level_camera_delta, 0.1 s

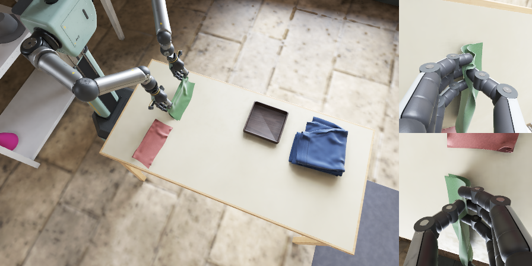R -238 1354 719, 28 95 -11, -89 30 35, 0, tips 0 -10 144, 23 -1 144, 0 8 148, -23 -3 144. L -149 1363 934, 29 95 -11, 89 -31 -34, 0, tips 0 10 144, 23 1 144, 0 -8 147, -23 2 145. Base. Camera 1443, -3 93 38, 100 3 0

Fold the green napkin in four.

R489511504498500495500t500508496i500500500m500490496r500500500 L490509504498500496500t500490495i500501500m500509496r500504498 B500500500
